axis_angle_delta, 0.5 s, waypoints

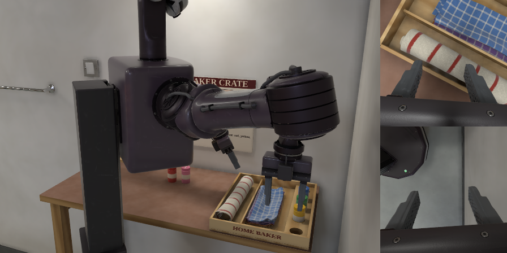R 302 -269 241, -1 0 -100, 75 -66 -1, 66. L 422 219 147, 44 -14 -88, -32 -95 0, 56. Base. Camera -194 -948 672, 33 90 -28, 94 -35 0

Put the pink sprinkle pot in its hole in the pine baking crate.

right position: 0.0 0.0 0.0
left position: -11.1 16.1 -0.7; rotation: 0.28 0.70 -0.65 13.1
base: 0.0 0.0 0.0
